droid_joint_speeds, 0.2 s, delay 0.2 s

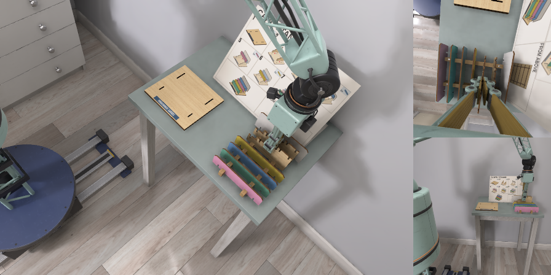R joints 48 64 74 0 43 42, 666 -708 84, 0 0 -100, 100 -1 0, 3. Torso joints 262. Base. Camera 86 -821 947, 44 26 -86, 69 -71 14

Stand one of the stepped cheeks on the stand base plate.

[-0.01, -0.19, 0.04, -0.01, 0.14, -0.03, 1.00, 0.000, 0.000, 0.000, 0.00]
